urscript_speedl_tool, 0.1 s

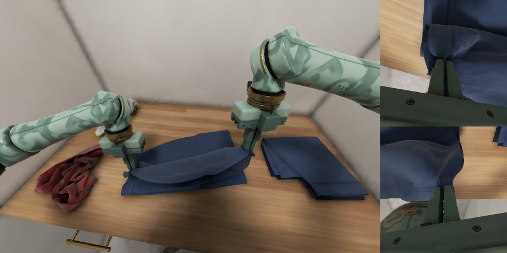R 161 283 208, 2 98 -19, 99 0 14, 4. L -198 401 207, 2 97 -25, 100 -1 4, 3. Base. Head 0 46. Camera 1317, 0 72 70, 100 0 0

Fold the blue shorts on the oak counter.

speedl(in_tool([0.002, -0.002, 0.006, -0.01, -0.03, 0.01]), a=5) # right
rq_move(251) # right
speedl(in_tool([0.002, 0.001, 0.007, 0.00, 0.00, 0.00]), a=5) # left
rq_move(254) # left
set_base([0.000, 0.000, 0.00])
set_head([0.00, 0.00])
